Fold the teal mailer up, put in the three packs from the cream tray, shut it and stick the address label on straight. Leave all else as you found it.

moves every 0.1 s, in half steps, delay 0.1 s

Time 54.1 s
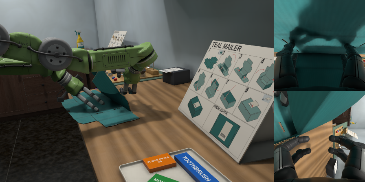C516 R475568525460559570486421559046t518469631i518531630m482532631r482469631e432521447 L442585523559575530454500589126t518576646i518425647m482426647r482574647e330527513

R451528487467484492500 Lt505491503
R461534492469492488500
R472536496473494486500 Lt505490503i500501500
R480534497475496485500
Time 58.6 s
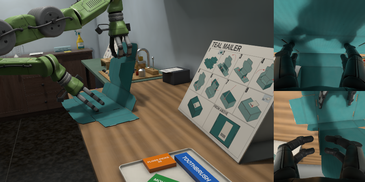C516 R478538518506600500461502592026t518479631i518521630m482521630r482479630e424498465 L442585523559575530454500589126t518575646i518425646m482426647r482574647e330527513

R508504500 Li500513505
R508504500 Li500513504
hold
Li500513504
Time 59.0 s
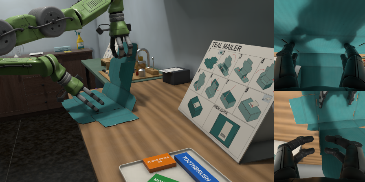C516 R479538518506600500461502592026t518479631i518521630m482521630r482479630e425498465 L442585523559575530454500589126t518575646i518425646m482426647r482574647e330527513

hold
Li500514505
R504514502t500507500i500496500m500495500r500505500 Lt505484505
R506534502e502526500 Le498506500
R506548500i500495500 Li500514504
R504552500500502500500t500503500i500495500m500495500r500505500
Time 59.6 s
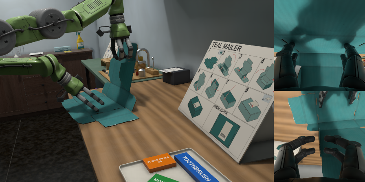C516 R479543518506600500461502592017t518485631i518518630m482517630r482483630e425502465 L442585523559575530455500589126t518575647i518425646m482426647r482574647e330527513

R504550500t500502500i500496500m500495500r500505500 Li500515504
R504552500t500502500i500495500m500495500
R506552502t500503500i500495500m500495500r500505500
R506552502500502500500t500503500m500495500r500505500 Lt505484504i500515505
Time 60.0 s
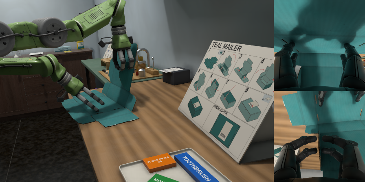C516 R480554518505600500462502592009t518487631i518513630m482512630r482488630e425508464 L442585523559575530455500589126t518575646i518425646m482426647r482574647e330527513

R504538500t500504500i500495500m500495500
R502518500t500504500i500495500m500495500r500505500
Rt500499500m500501500r500505500 Li500516505
Rt500502498i500497498m500496497r500503498
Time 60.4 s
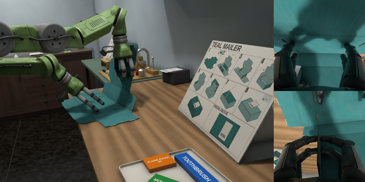C516 R480560518506600500462502593001t518491631i518508630m482509631r482492630e424510464 L442585523559575530455500589126t518575646i518425646m482426647r482574647e330527513

R494502494t500508494i500489492m500487491r500511492
R481496489500500498500t500514490i500482486m500479485r500518485
R471492484502500496500t500514489i500480484m500477483r500520484 Lt505483505i500517506
R467492482502500496500t500513490m500477484
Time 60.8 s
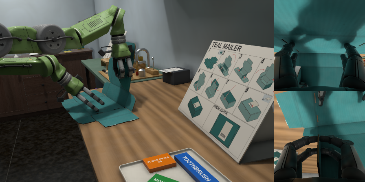C516 R478560517507600500462503593000t518492630i518507630m482508629r482493630e422512462 L442585523559575530455500589126t518575646i518425646m482426647r482574647e330527513

R467498480502500496500i500479484
R467502480m500478485
R467506480500500498500r500521484
R469512480500502498500
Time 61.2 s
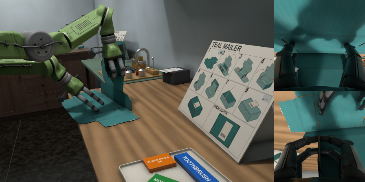C516 R470558513511599502462502592000t518493630i518507630m482508629r482493629e414516456 L442585523559575530455500589126t518575646i518425646m482426647r482574647e330527513

R477512485500502500500 Li500518506
R490510493 Li500518505
R500506496
Ri500478482r500521485
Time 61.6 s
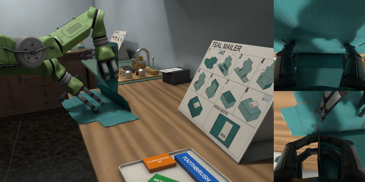C516 R465560510514599504462502593000t518493630i518507630m482508629r482493629e409519452 L442585523559575530455500589126t518575646i518425647m482426647r482574647e330527513

hold
R498510496496500508500 Li500519506
R490516493493500514500
R496514494495500510500
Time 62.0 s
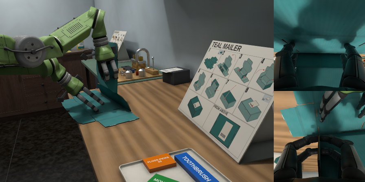C516 R464560510512599503462502593000t518493630i518507630m482508629r482493629e409518452 L442585523559575530455500589126t518575646i518425646m482426647r482574647e330527513

R514502503502502496500m500479487
R527494510505502486500 Li500519505
R535496514507500482500
R531498510507500486500
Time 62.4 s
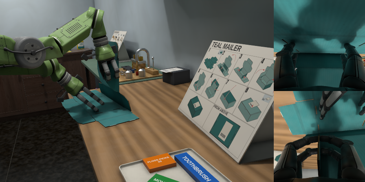C516 R468559512520598506462502593000t518493630i518507630m482508630r482493629e409520452 L442585523559575530455500589126t518575646i518425646m482426647r482574647e330527513

Lt505482505i500520505
R508500500502502498500i500478481m500478484r500521484
R506500500 Li500520506
hold
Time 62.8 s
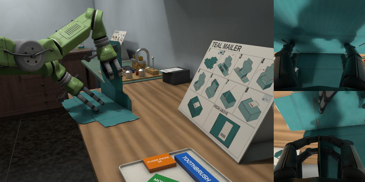C516 R470559513523597508463501593000t518493630i518507630m482508630r482494630e409521451 L442585523559575530455500589126t518575646i518425646m482426647r482574647e330527513

hold
R508500494500476500500
R511500487502454500500 Li500521506
R513500487504446502500
R515500487502444502500
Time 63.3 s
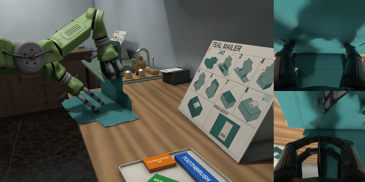C516 R470559511520597514443500582000t518493630i518507630m482508630r482493630e409523448 L442585523559575530455500589126t518575646i518425646m482426647r482574647e330527513

R515500489502444500500
R516500491502444500500
R518500491502444502500
R518500493502446502500 Li500522506
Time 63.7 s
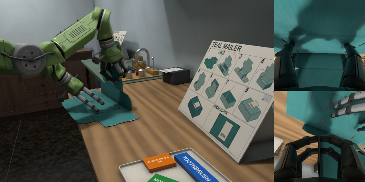C516 R472559509513597522417498555000t518493630i518507630m482507630r482493630e411524447 L442585523559575530455500589126t518575646i518425646m482426647r482574647e330527513

R518500495502446500500 Lt504481505
R518500497502444500500
R518500499502444502500t501512491
R516500499502446502500
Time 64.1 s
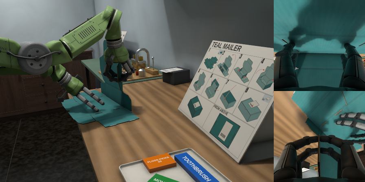C516 R476559508500596528401497510000t518493630i518507630m482507630r482493630e418522448 L442585523559575530455500589126t518575646i518425646m482426647r482574647e330527513

R516500501502446500500
R516500503502444500500
R516500505502444500500 Li500522507
R516500507502446500500
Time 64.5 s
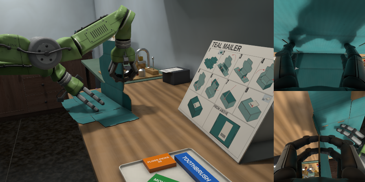C516 R479560508487596527405496468000t519493630i518507630m482507630r482493630e426518451 L442585523559575530455500589126t518575646i518425646m482426647r482574647e330527513

R515500509502446500500
R515500509502444500500 Lt505481506i500522506
R513500511502444500500
R511500511502444500500
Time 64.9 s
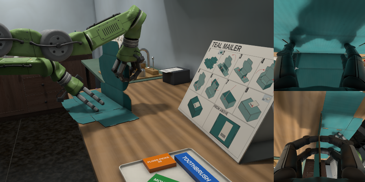C516 R481560510478595521423497436000t519493630i518507630m482507630r482493630e432515455 L442585523559575530455500589126t518575646i518426647m482426647r482574647e330527513

R511500513502446500500 Li500522506
R509502514502446500500
R507502514502446502500 Li500522505
R505502514502448502500
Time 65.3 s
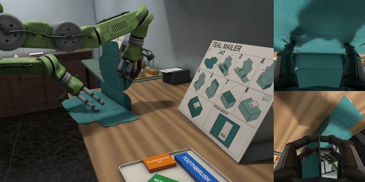C516 R483560512470595510462497408000t519493630i518507630m482507630r482493630e440507463 L442585523559575530455500589126t518575647i518426647m482426647r482574647e330527513

R505500510502468500500t499511492r500522482 Lt504481505
hold
hold
R502500498500504500500
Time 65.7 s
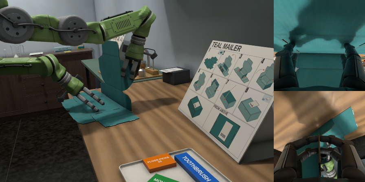C516 R483560514468595504480498402000t518493630i518507630m482507630r482493630e442506465 L442585523559575530455500589126t518575647i518426646m482426647r482574647e330527513

R504502496498524502500
R506502492496544504500
R503502490494552506500
R502502492492554506500 Lt505481505
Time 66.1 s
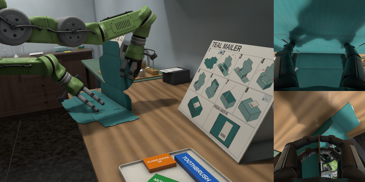C516 R484560513469595509463496407000t518493630i518507630m482507630r482493630e441507463 L442585523559575530455500589126t518575647i518426646m482426647r482574647e330527513

R502502492492554504500 Lt505481504
R500502494492554504500
R500500494490554505500
R498500496490554503500
